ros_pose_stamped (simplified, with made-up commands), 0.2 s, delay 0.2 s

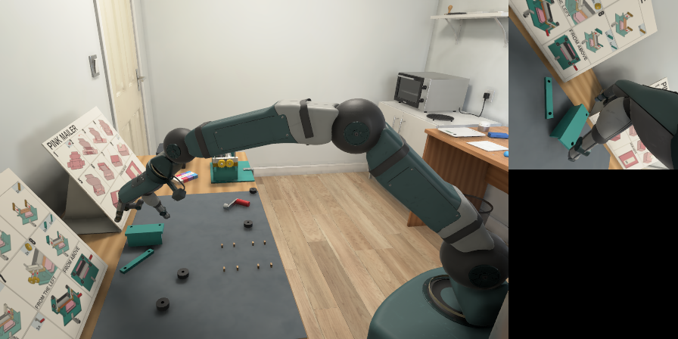R 618 459 96, 30 -15 -94, 44 90 0, 71, tips 15 -12 123, 15 104 124, 6 44 74. Base. Camera -114 640 527, 75 -53 -39, -58 -82 1
pose: {position: {x: 0.6184, y: 0.4590, z: 0.0965}, orientation: {x: 0.224, y: 0.959, z: -0.037, w: 0.167}}
gripper: {position: 0.0710}
thumb: {thumb_x: 0.0150, thumb_y: -0.0122, thumb_z: 0.1230}
index: {index_x: 0.0153, index_y: 0.1042, index_z: 0.1242}
middle: {middle_x: 0.0062, middle_y: 0.0436, middle_z: 0.0743}
base: {forward: 0.0000, left: 0.0000, turn_left: 0.000}

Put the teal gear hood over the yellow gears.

pose: {position: {x: 0.6300, y: 0.4523, z: 0.0583}, orientation: {x: 0.231, y: 0.958, z: -0.043, w: 0.167}}
gripper: {position: 0.0711}
thumb: {thumb_x: 0.0149, thumb_y: -0.0123, thumb_z: 0.1226}
index: {index_x: 0.0155, index_y: 0.1052, index_z: 0.1232}
middle: {middle_x: 0.0065, middle_y: 0.0436, middle_z: 0.0745}
